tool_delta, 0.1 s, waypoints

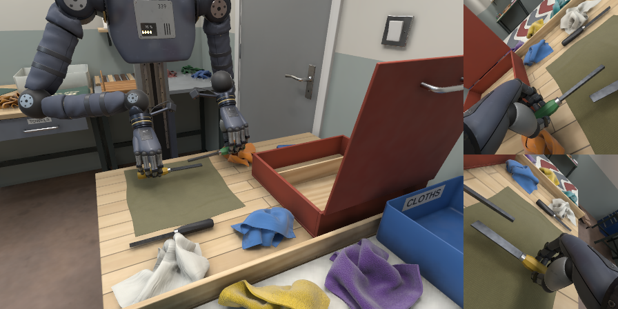R -232 456 763, 0 100 0, 42 0 -91, 18, tips 16 29 124, 21 62 126, 5 62 125, -12 61 122, -28 58 109. L -3 416 846, 0 100 0, -41 0 91, 17, tips 16 -31 123, 20 -63 125, 4 -62 125, -12 -61 121, -28 -60 109. Base. Camera 1304, 0 46 89, 100 -1 0

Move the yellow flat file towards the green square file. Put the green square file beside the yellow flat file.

R501500501500500501484t500522492i499485494m499495498r500497499l500500500 L500500500500500499485t500471488i500519493m500510496r500504499l500499500 B500500501
